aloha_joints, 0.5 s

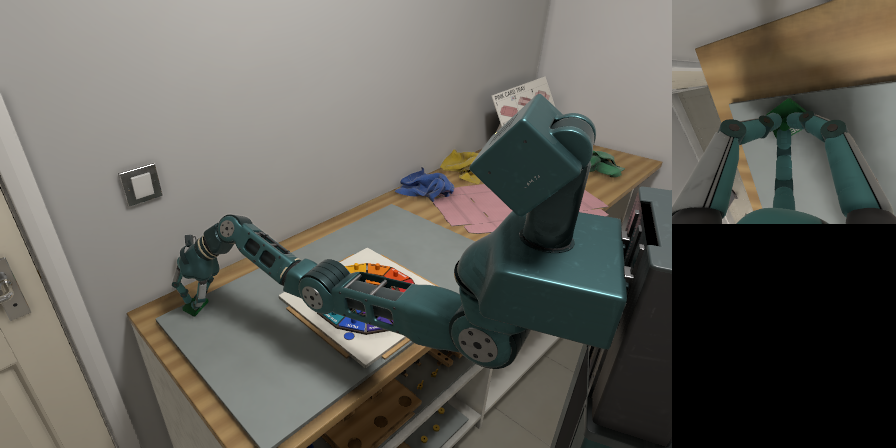R joints 11 72 36 35 -62 140, 785 -58 41, 26 12 -96, -86 -41 -29, 9, tips 0 -13 152, 11 7 152, -11 6 152. Torso joints 450. Base. Camera 43 599 785, 39 -77 -51, -90 -43 -4
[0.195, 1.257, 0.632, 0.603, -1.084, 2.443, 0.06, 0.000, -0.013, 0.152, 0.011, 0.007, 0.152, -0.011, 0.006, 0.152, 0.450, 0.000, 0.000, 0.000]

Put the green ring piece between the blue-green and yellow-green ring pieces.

[0.195, 1.276, 0.645, 0.593, -1.111, 2.463, 0.00, 0.000, 0.001, 0.146, -0.004, -0.002, 0.143, 0.005, -0.004, 0.143, 0.450, 0.000, 0.000, 0.000]
